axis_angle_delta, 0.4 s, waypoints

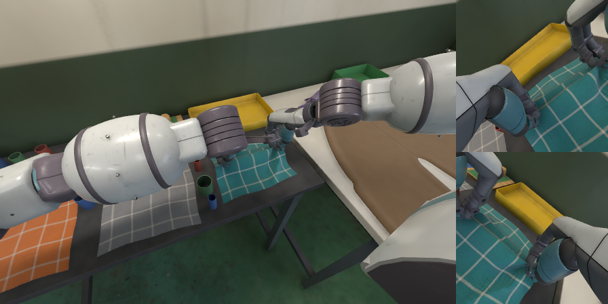R 517 -412 56, 0 1 -100, 100 0 0, 0, tips 23 53 152, 29 72 153, 6 61 152. L 554 -236 55, -1 -1 -100, -94 35 0, 0, tips 20 -46 153, 29 -57 153, 5 -60 153. Head -32 49. Camera 219 -41 530, 56 -35 -75, -52 -85 0

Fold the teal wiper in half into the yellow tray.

right position: 0.0 -0.1 0.7; rotation: -0.71 0.69 0.10 0.1; thumb: 0.2 2.6 -1.2; index: -0.1 -1.6 -0.6; middle: 0.1 -0.6 -0.3
left position: 0.0 0.0 0.7; rotation: 0.84 -0.22 0.49 0.1; gripper: 0.0; thumb: 0.5 -2.9 -1.2; index: 0.0 1.7 -0.8; middle: 0.1 0.6 -0.4
